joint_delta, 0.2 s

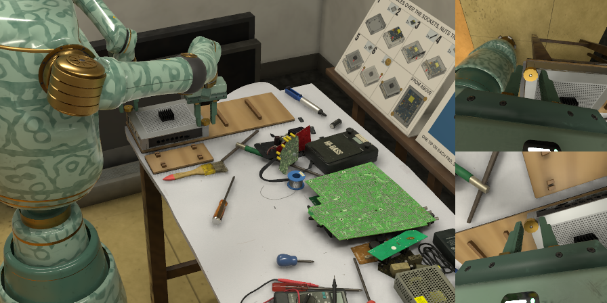R joints 80 -16 -102 45 108 -87 8, 488 111 60, 0 0 -100, -99 13 0, 31. L joints 84 65 -116 131 80 -78 -5, 316 272 60, 1 0 -100, 98 -19 1, 31. Torso joints 319. Base. Camera -199 -1526 1159, 35 75 -56, 91 -42 0

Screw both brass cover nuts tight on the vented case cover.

R486501531499475479225500 L483501521497510490775500 B500500500
